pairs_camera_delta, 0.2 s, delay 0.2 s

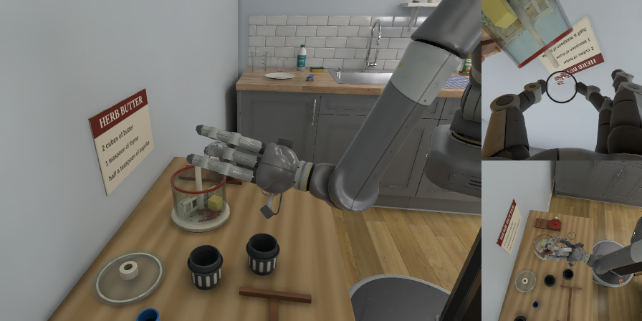R -45 -12 668, -90 -23 37, -33 -18 -93, 52, tips 0 -39 176, 30 99 175, 0 36 178, -30 94 177. Base. Camera 468, 0 -89 -45

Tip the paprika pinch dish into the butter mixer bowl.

position x=+39 y=+6 z=+9 rotation rx=-23.4 ry=+8.3 rz=-8.4 grip=-15 thumb thumb_x=+0 thumb_y=+17 thumb_z=-4 index index_x=+0 index_y=+0 index_z=+0 middle middle_x=+0 middle_y=-25 middle_z=-7 ring ring_x=+0 ring_y=+0 ring_z=+0
